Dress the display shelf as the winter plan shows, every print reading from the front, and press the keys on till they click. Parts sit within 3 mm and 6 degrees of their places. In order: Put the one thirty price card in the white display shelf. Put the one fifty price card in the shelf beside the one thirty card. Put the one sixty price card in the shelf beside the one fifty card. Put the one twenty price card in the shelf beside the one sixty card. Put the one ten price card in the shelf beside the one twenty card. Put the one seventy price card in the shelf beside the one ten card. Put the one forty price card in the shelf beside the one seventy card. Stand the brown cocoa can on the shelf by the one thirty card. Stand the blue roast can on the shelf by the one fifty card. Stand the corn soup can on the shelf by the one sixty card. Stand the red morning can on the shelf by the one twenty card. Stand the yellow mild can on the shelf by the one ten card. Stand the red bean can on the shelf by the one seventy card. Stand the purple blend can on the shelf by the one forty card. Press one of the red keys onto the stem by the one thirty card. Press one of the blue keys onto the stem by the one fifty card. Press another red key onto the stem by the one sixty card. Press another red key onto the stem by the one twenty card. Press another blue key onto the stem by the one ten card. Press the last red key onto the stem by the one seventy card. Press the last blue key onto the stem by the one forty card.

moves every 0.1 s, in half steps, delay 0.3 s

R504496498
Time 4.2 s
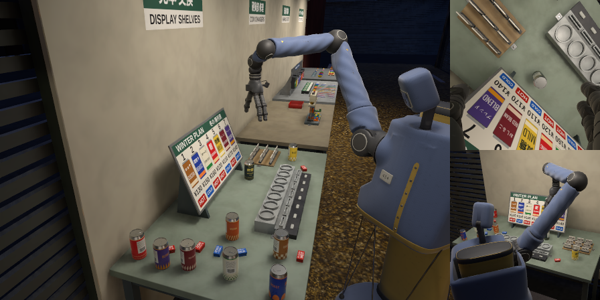C523 R536620651500600500540500408152t500408677i515590678m485590678e644533681

hold
R503490500e495498503
R503484500e495490503
R503478497e496482505
R503472497e496478505
R504464498e496472505
R504460498e496466505
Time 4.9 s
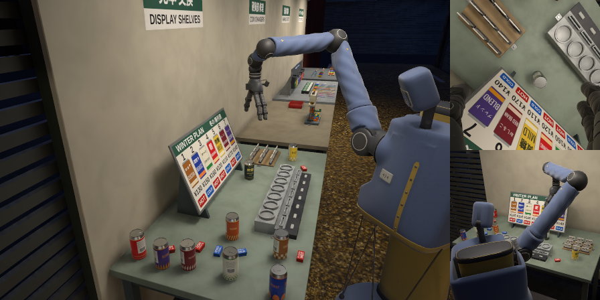C523 R536618651500600500540499408152t500408677i515590678m485590678e644530681

R503454500e495462503
R503448500e496460499
R504446498e498458496
R503450497e496460499
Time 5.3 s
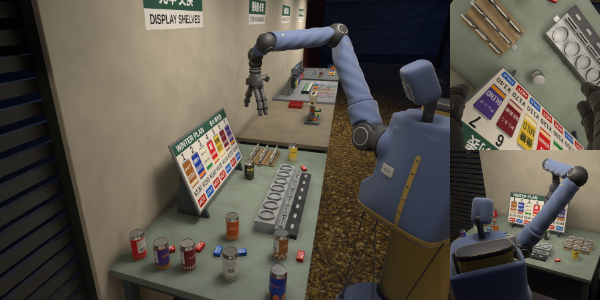C523 R536610651500600500540499408152t500408677i515590678m485590678e644522681

R503458497e495464503
R503460500e496466505
R503458500e496466505
R504460498e496466505
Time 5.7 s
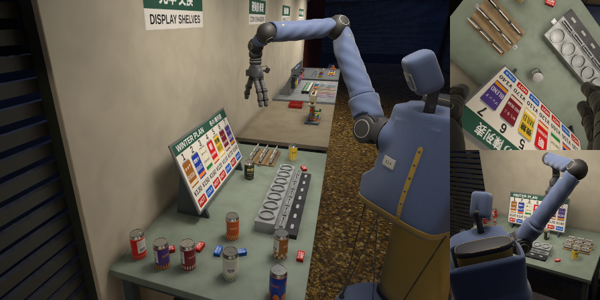C523 R536599651500600500540500408152t500408677i515590678m485590678e645512680

R504460498e495464503
R504456498e495462503
R504456498e496462505
R504456498e495462503
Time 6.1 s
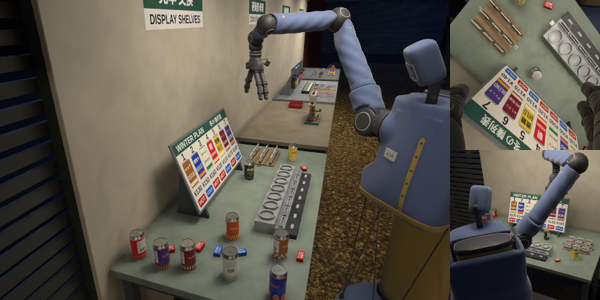C523 R536591651500600500540499408152t500408677i515590678m485590678e645504680

R504458498e495464503
R503458497e493466505
R503456497e495464503
R504456498e496462502
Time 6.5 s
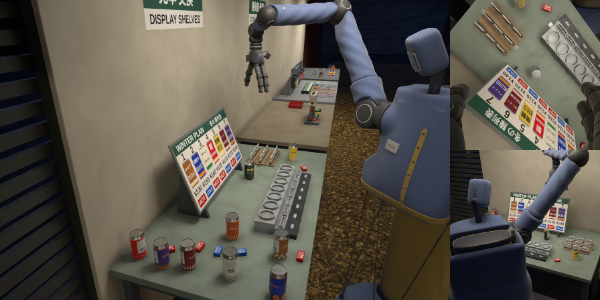C523 R536581651500600500540499408152t500408677i515590678m485590678e645494680

R504456498e496464505
R504454498e495462503
R503456500e495462503
R503458500e495464503
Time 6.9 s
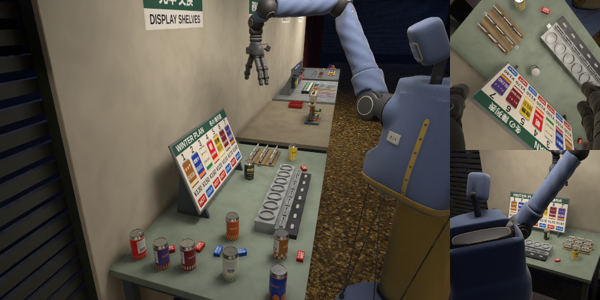C523 R536573651500600500540499408152t500408677i515590678m485590678e645485680

R504460498e495466503
R504458498e495466503
R504458498e495466503
R504460498e495466503
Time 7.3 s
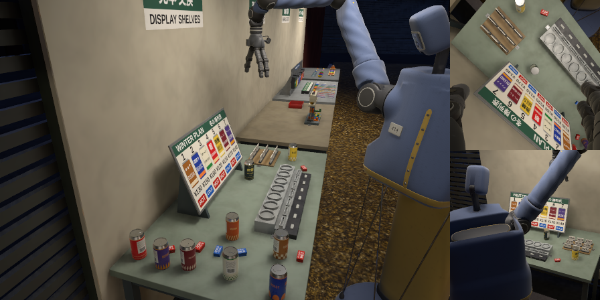C523 R536563651500600500540499408152t500408677i515590678m485590678e645476680

R504460498e495466503
R504456498e495464503
R504454498e495462503
R504456498e495462503
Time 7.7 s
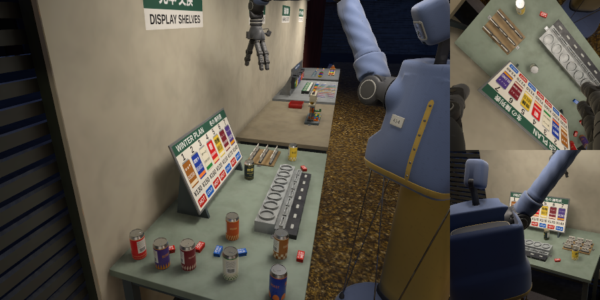C523 R536555651500600500540499408152t500408677i515590678m485590678e645468680

R504456498e495462503
R503456497e495462503
R503456497e495462503
R504456498e495462503
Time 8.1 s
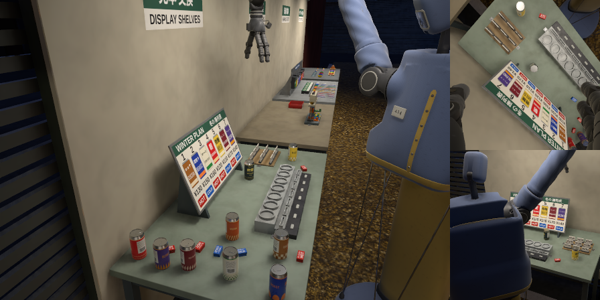C523 R536546651500600500540499408152t500408677i515590678m485590678e645459680

R504456498e496464505
R504458498e496464505
R504456498e495462503
R504454498e495462503
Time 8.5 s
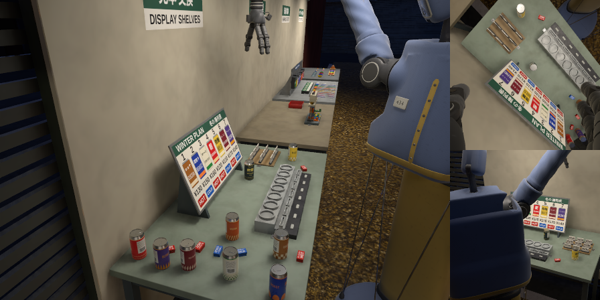C523 R536537651500600500540499408152t500408677i515590678m485590678e645449680

R504456498e495464503
R504460498e495466506
R504466498e494468508
R504472498e492472509
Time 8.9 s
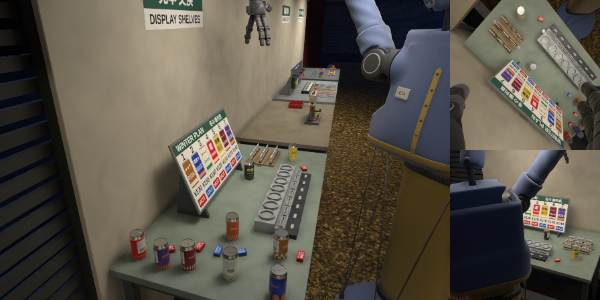C523 R536527651500600500540499408152t500408677i515590678m485590678e645440680

R504478498e494482508
R504484498e496492505
hold
hold
